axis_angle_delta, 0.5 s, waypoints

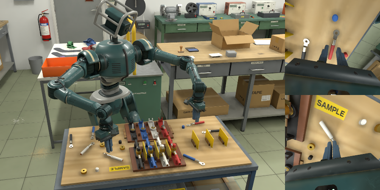R 511 -374 58, 10 1 -100, 9 -100 0, 5. L 578 197 54, 0 -2 -100, -93 36 -1, 26. Base. Camera 1486 -942 903, -70 56 -44, 63 78 0

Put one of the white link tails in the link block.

right position: 2.5 1.1 -0.1; rotation: 0.02 0.08 -1.00 47.9; gripper: 0.0
left position: 0.0 0.0 0.0; rotation: -0.25 -0.56 0.79 0.5
base: 0.0 0.0 0.0
